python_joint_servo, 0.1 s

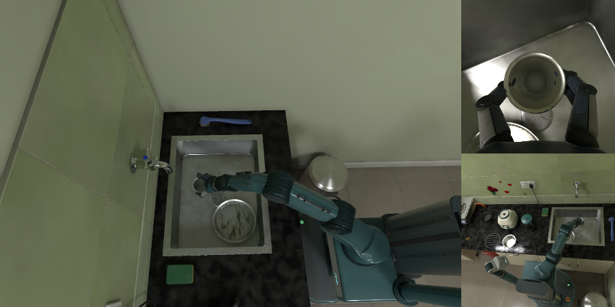R joints 38 -15 63 78 70 2 18, 666 -289 96, 58 -21 -79, -35 -94 -1, 57, tips 0 -41 122, 10 30 123, -10 31 123. Torso joints 603. Camera 549 63 1256, -2 -40 -92, -100 2 1
arm.servo_j([0.667, -0.267, 1.107, 1.358, 1.219, 0.033, 0.322])
arm.gripper.move(0.057)
arm.move_thumb(0.000, -0.041, 0.122)
arm.move_index(0.010, 0.030, 0.123)
arm.move_middle(-0.010, 0.031, 0.123)
torso.move(0.603)

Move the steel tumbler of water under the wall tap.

arm.servo_j([0.348, 0.124, 1.133, 1.292, 0.958, 0.089, 0.529])
arm.gripper.move(0.043)
arm.move_thumb(0.000, -0.025, 0.121)
arm.move_index(0.010, 0.017, 0.121)
arm.move_middle(-0.010, 0.019, 0.121)
